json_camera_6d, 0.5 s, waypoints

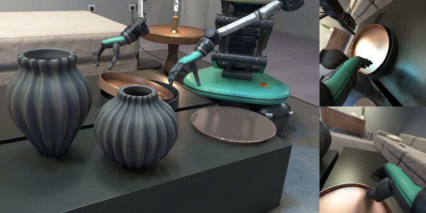R -225 -169 1444, -26 97 -4, -95 -26 -14, 36, tips 15 21 124, 21 72 125, 4 72 125, -12 73 122, -28 75 109. L 105 -98 1497, -4 99 11, 100 3 9, 96, tips 15 12 123, 21 -106 124, 4 -106 126, -12 -107 122, -28 -104 102. Camera 810, 5 -93 -37
{"right": {"position": [-0.225, -0.169, 1.444], "rotation": [0.148, -0.003, -0.989, -0.955, -0.262, -0.142], "gripper": 0.036, "thumb": [0.015, 0.021, 0.124], "index": [0.021, 0.072, 0.125], "middle": [0.004, 0.072, 0.125], "ring": [-0.012, 0.073, 0.122], "little": [-0.028, 0.075, 0.109]}, "left": {"position": [0.105, -0.098, 1.497], "rotation": [-0.089, -0.118, 0.989, 0.995, 0.029, 0.093], "gripper": 0.096, "thumb": [0.015, 0.012, 0.123], "index": [0.021, -0.106, 0.124], "middle": [0.004, -0.106, 0.126], "ring": [-0.012, -0.107, 0.122], "little": [-0.028, -0.104, 0.102]}}

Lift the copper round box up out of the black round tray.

{"right": {"position": [-0.237, -0.136, 1.450], "rotation": [0.156, -0.007, -0.988, -0.952, -0.269, -0.148], "gripper": 0.036, "thumb": [0.015, 0.021, 0.124], "index": [0.021, 0.072, 0.125], "middle": [0.004, 0.072, 0.126], "ring": [-0.012, 0.073, 0.122], "little": [-0.027, 0.075, 0.109]}, "left": {"position": [0.094, -0.056, 1.514], "rotation": [-0.087, -0.124, 0.989, 0.996, 0.025, 0.091], "gripper": 0.096, "thumb": [0.015, 0.012, 0.123], "index": [0.021, -0.106, 0.124], "middle": [0.004, -0.106, 0.126], "ring": [-0.012, -0.106, 0.121], "little": [-0.028, -0.104, 0.102]}}
